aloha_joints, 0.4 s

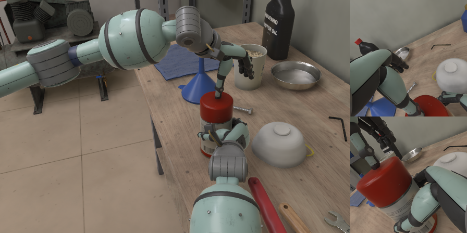R joints 58 28 -58 83 -124 30 -103, 702 -2 77, 12 90 -43, 99 -13 0, 80, tips 16 -2 124, 21 93 126, 4 93 125, -12 91 121. L joints 94 4 -74 51 50 -73 48, 761 3 190, 13 0 -99, -99 0 -13, 96, tips 15 8 124, 21 -103 125, 4 -103 125, -12 -103 122. Torso joints 362. Camera 268 -455 593, 44 67 -60, 80 -59 -6
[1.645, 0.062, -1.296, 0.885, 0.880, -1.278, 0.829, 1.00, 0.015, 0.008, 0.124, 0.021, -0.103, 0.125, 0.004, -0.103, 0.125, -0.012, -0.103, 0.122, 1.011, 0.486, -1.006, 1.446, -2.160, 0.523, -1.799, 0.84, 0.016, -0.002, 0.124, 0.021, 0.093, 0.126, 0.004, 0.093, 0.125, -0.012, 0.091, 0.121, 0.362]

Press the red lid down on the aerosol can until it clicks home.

[1.686, 0.055, -1.271, 0.878, 0.891, -1.313, 0.810, 1.00, 0.015, 0.009, 0.124, 0.021, -0.104, 0.125, 0.004, -0.103, 0.125, -0.012, -0.103, 0.122, 1.012, 0.486, -1.007, 1.444, -2.156, 0.525, -1.800, 0.87, 0.016, -0.005, 0.124, 0.021, 0.094, 0.126, 0.004, 0.096, 0.125, -0.012, 0.093, 0.121, 0.362]
